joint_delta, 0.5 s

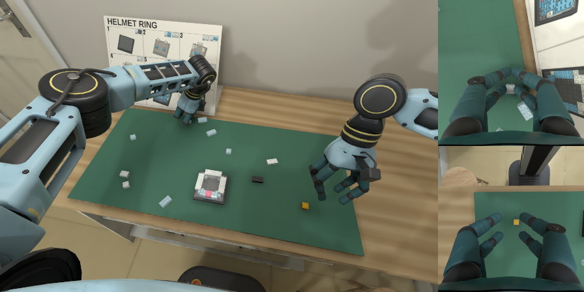R joints 90 56 -92 114 108 -99 -30, 353 -204 931, -37 1 -93, 1 100 1, 27, tips 19 -22 131, 19 21 131, -19 22 131, -19 -22 131. L joints 86 17 -107 53 -103 82 27, 613 226 832, 8 37 -93, 98 -22 0, 0, tips 19 7 130, 19 -6 130, -19 -15 131, -19 13 131. Torso joints 663. Base. Head 10 53. Camera 127 12 1354, 58 10 -80, 17 -98 0

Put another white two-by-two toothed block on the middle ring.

R500500500500500500500501t500500500i500500500m500501500r500500500 L526520506550505527518500t500498499i500503499m500504499r500494498 B500500500 E501500
